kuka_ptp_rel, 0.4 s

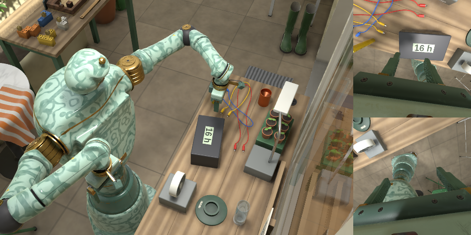R joints 135 52 -97 129 -94 116 -142, 300 -198 405, 0 0 -100, 0 -100 0, 110. L joints 100 80 -88 114 135 -119 89, 379 408 274, 0 0 -100, 25 -97 0, 55. Torso joints 416. Base. Camera 821 -502 1511, -36 48 -80, 82 57 -2

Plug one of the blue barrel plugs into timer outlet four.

R: PTP_REL {A1 0.00, A2 0.07, A3 -0.03, A4 0.00, A5 -0.03, A6 0.01, A7 -0.08}
L: PTP_REL {A1 -4.74, A2 9.20, A3 -1.31, A4 -8.29, A5 -7.58, A6 7.11, A7 10.21}
L: GRIP(25.6)
